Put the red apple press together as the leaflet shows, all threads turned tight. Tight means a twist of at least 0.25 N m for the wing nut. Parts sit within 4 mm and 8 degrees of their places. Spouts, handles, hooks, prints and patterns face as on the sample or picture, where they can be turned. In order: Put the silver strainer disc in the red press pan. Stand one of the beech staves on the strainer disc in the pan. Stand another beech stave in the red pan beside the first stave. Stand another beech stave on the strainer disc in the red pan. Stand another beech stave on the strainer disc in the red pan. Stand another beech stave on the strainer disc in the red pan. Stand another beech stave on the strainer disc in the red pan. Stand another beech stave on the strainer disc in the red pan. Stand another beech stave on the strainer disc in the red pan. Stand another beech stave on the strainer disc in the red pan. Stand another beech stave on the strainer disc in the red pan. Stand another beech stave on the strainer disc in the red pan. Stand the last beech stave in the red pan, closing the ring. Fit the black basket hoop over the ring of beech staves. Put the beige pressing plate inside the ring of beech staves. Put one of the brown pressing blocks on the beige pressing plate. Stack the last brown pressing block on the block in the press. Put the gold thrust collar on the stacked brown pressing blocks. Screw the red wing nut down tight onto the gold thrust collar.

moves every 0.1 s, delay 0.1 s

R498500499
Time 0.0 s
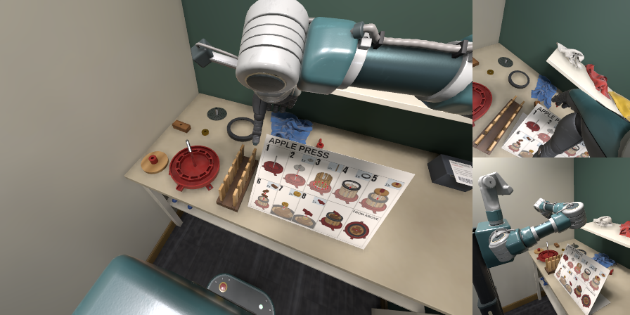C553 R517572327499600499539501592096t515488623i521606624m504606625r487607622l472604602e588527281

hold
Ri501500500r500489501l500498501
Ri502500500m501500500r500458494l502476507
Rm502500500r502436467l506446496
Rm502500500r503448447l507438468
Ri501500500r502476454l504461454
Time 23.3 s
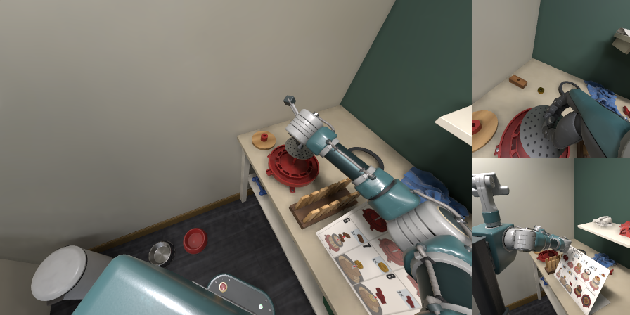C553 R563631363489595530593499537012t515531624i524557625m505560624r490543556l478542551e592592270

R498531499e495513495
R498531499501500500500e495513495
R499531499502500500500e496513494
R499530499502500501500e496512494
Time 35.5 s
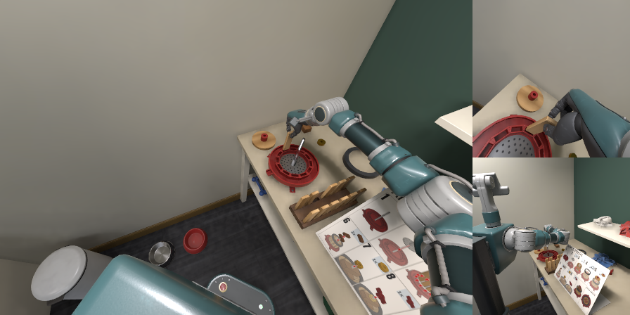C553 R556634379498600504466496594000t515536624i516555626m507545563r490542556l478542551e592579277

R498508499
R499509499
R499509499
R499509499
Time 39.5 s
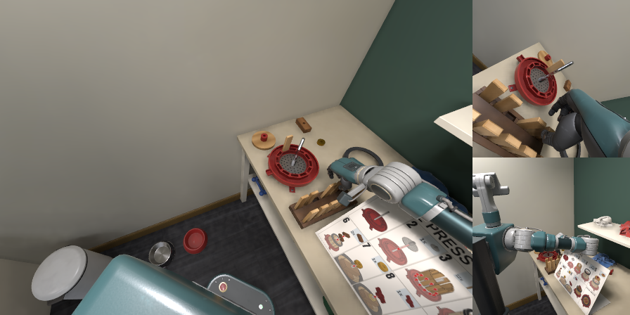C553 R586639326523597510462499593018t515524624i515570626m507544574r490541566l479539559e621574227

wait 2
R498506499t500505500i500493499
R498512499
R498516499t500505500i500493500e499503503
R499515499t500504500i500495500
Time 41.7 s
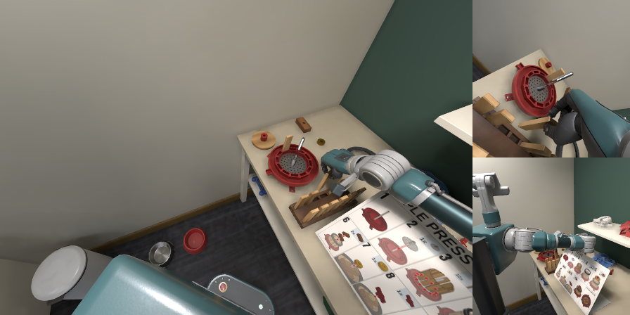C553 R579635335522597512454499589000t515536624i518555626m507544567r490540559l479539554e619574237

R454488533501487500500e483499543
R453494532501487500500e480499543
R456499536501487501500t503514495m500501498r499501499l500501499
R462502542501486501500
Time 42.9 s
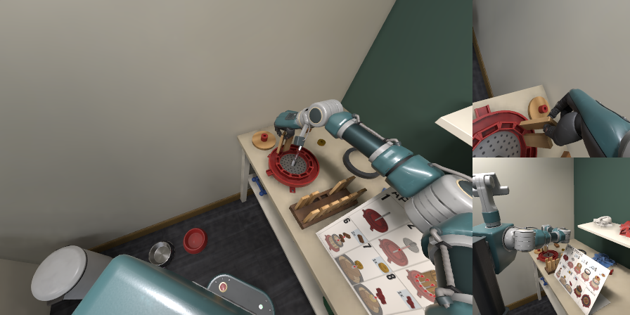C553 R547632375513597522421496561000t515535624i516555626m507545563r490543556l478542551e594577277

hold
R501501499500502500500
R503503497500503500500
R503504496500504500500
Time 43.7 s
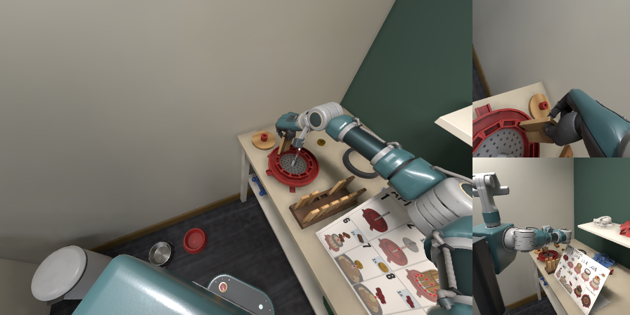C553 R548634374514597521424496565000t515535624i516555626m507545563r490543556l478542551e595578275

R498508499
R498509499
R499509499
R499509499
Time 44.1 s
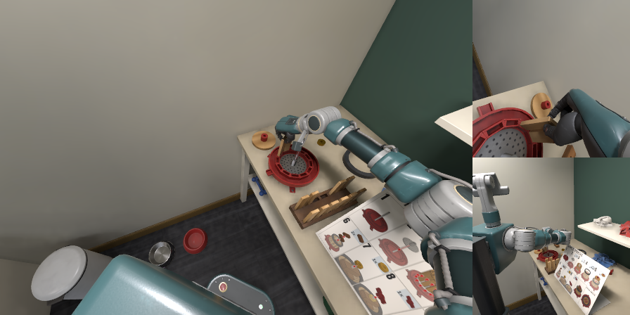C553 R548638374514597521424496565000t515536624i516555626m507545563r490543556l478542551e594579275

R499508499
hold
R498501500
hold
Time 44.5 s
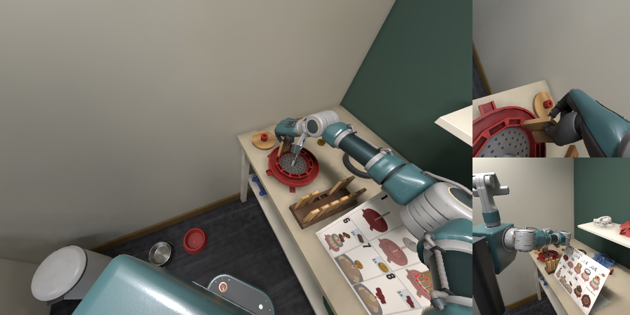C553 R548640374514597522424496565000t515536624i516555626m507545563r490543556l478542551e594581275

hold
R499500499t502510497i502489496
Rt501503499i501496499
Rt500499500i500501500
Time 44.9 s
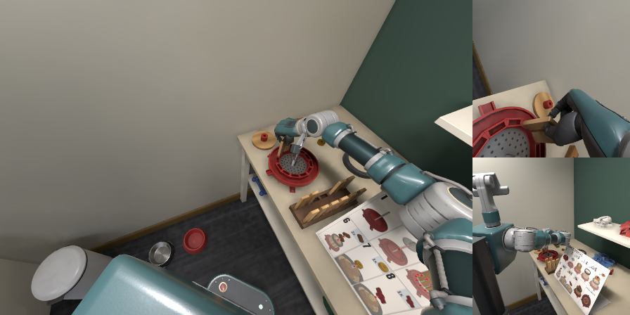C553 R548640374514597522424496565000t515535624i516555626m507545563r490543556l478542551e594581276

R499499499t500499500i500501500
R499498499t500498500i499502500
R499495499t500498500i499502500
R498486500t500494500i499507499m500500502r500499501l500499501e502491502
R498478499t500489500i499513499m500500504r500499502
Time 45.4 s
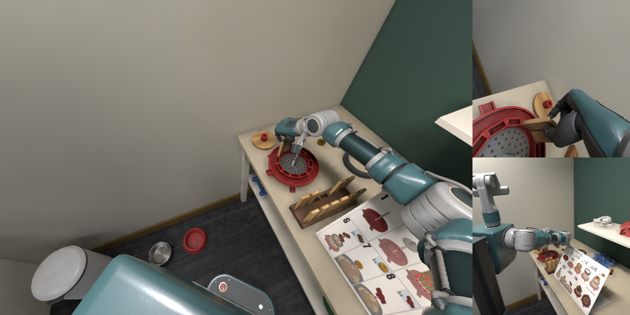C553 R549639374514597521424496565004t515532624i516558626m507545563r490543556l478542551e594581275

R499478496499501500500t500492500i499511500m500499504r500498506l501498505
R500484491498503500500m499499507r500499504l501499503
R501490480498506501500r500498507l501499506
R502494467497508503500m500501504r500499505
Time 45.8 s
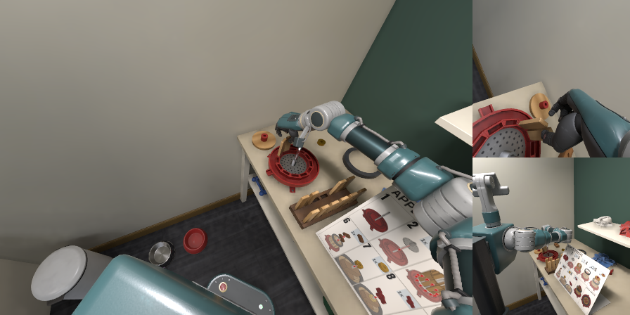C553 R549631370514597519427497568018t515524624i515570626m506543570r490541561l478540555e598575273

R505497454496510504500m500500502l500499504
R506499446495511504500m500500502r500500502l500500502
R508501443495512504500l500500501e527498462
R510503444495512505500m500500502e525498459
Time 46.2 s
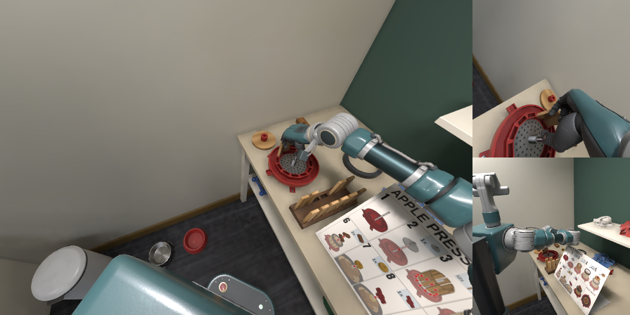C553 R551631349511599512438497579018t514523624i515570626m506543573r490540566l478539559e609575259

R515506446494513506500
R521509449494513506500
R526513453495512505500
R529514459496511505500
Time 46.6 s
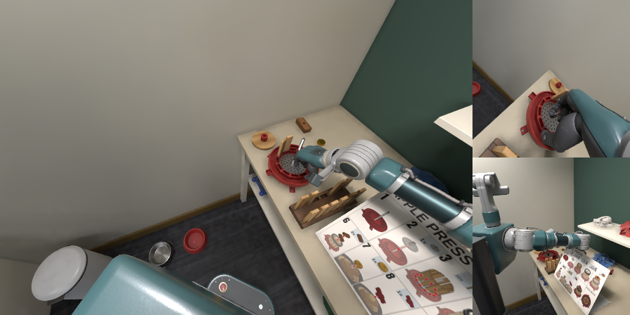C553 R558634331505600504452499588018t514523624i515570626m506543574r490540566l478539559e616575245

R525512469497509504500
R518509480498506503500
R509505490499503502500
R503502497
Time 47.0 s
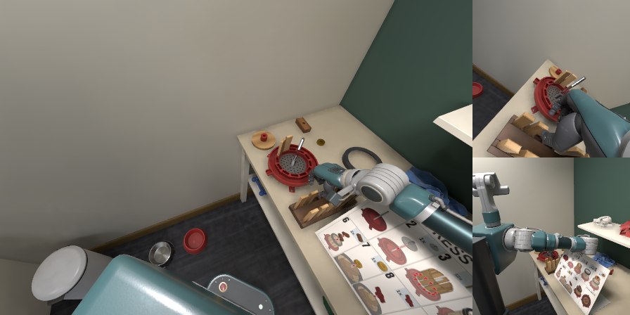C553 R567638319499600500462499593018t514523624i515570626m506543574r490540566l478539559e620575229

hold
hold
R498506500t500502501i500496500
R498513499499500499500t500504501i500494500
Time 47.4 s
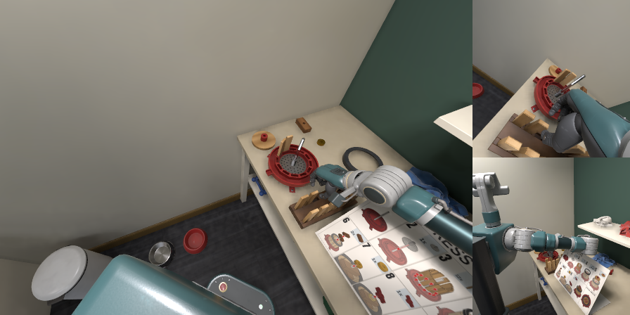C553 R568639319499600500463499593018t514523624i515570626m506543574r490540566l478539559e621574228

R498516499t500505500i500493500
R498514500t501506500i501493500
R499512500t501506500i501493500
R499508499t500505500i501493500
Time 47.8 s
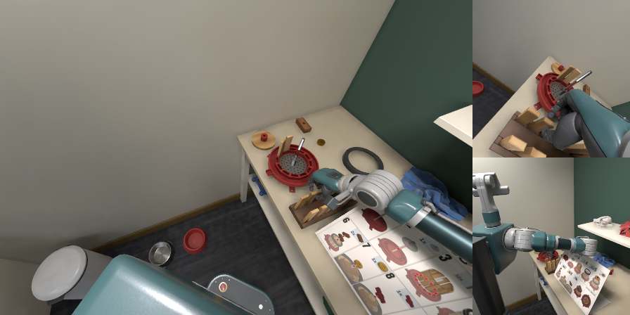C553 R568645319499600499463501593009t515529625i515562626m506544574r490540566l478539559e620577229

R499504499t500505500i501493500
Rt500505500i501493500
Rt500505499i501494499
hold
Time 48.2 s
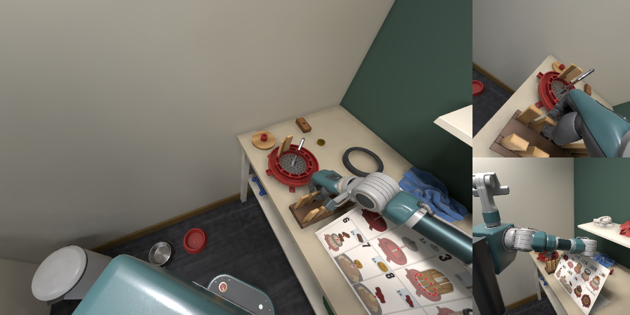C553 R568647319499600499463500593001t515534625i516556627m506544574r490540566l478539559e620578229

Rt501509497i502490496m500500498r500500498l501500498
R498498500t501515495i502485494m500500497r500500497
R498491499i502485494m500500497l501500497
R499483500t502516495i502484494m500500497r500500497e503490500
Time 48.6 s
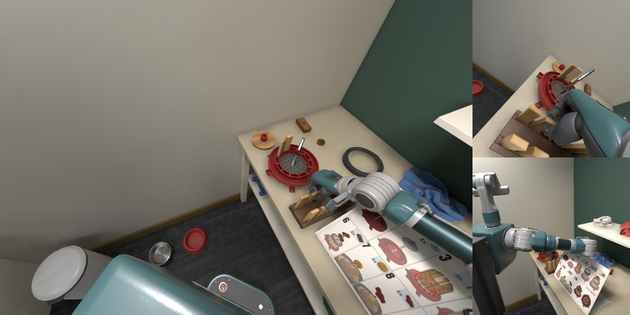C553 R568646319499600499463500593000t515535624i516554626m506544571r490540563l479539557e620578229

R501481504501501500500m500500497r500500497l501500498
R504483510500503500500m500500497l500500498
R507484520500505500500m500500497r500500497l500500498
R511482531500508500500
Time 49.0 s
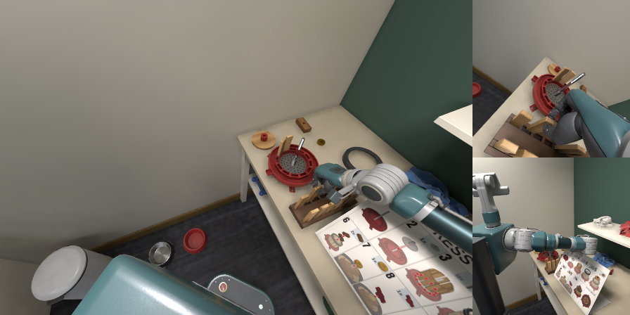C553 R570638323499600499466500594000t515535625i516554626m506544568r490540560l479539555e620574231

R513481540501510500500m500500497r500501497l500501498
R513482545501511500500
R510484548501512500500m500500497l500501498
R506488550501512499500m500501498r499501498e486499539
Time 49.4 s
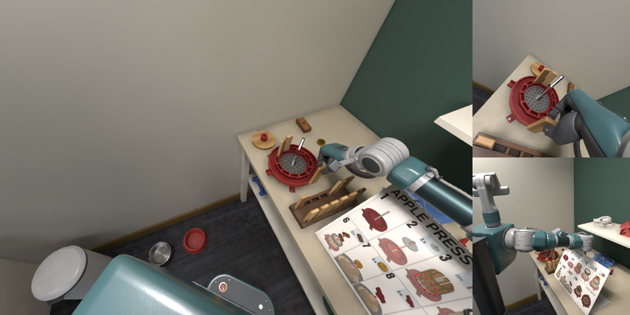C553 R575632339499600500478500598000t515535625i516554626m506544565r490541558l479540553e618574240

R500493551501512499500e482499542
R494498551501512499500m500501499l500501499
R487502550501512500500
R482503549502511500500r500502499
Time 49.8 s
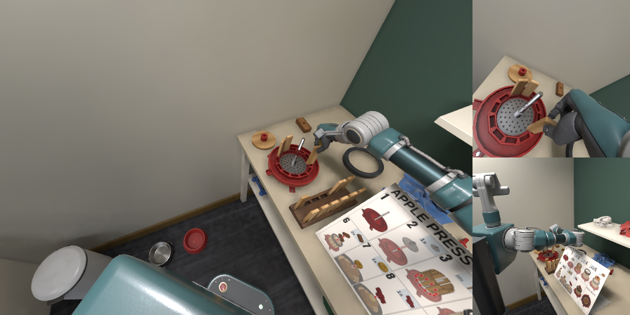C553 R575630360499600501495499600000t515535625i516554626m506545563r490542556l478541551e611574257

R479503546502511499500
R479504542501510499500
R482503533501508499500
R486503522501506499500
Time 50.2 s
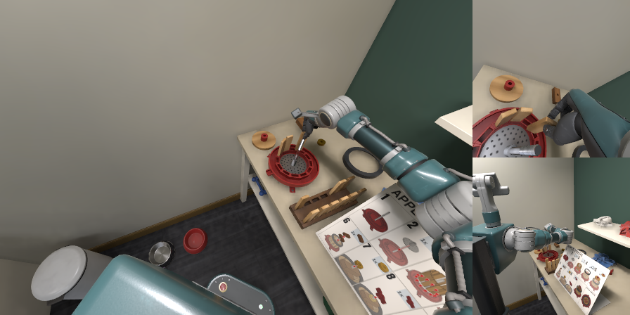C553 R568632378499600501510499600000t515535625i516554626m506545563r490543556l478542551e597577273

R492501510
hold
hold
hold
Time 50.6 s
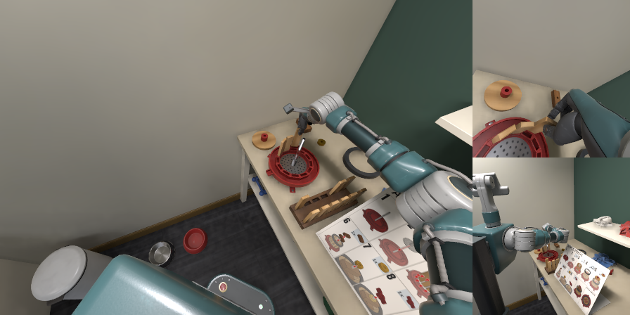C553 R565632382500600502514498599000t515535625i516554626m506545563r490543556l478542551e591577279

R498501498499502501500
R498502496498503501500
R498502495498503501500
R499502495499503501500
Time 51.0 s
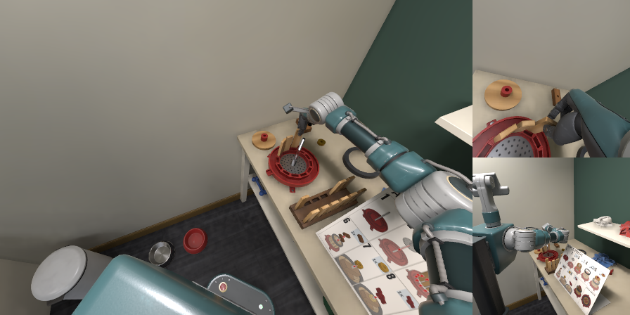C553 R565633382499600501516500599000t515535625i516554626m506545563r490543556l478542551e591577279

R499503497
R499505499499501500500
R498507500
R498508499
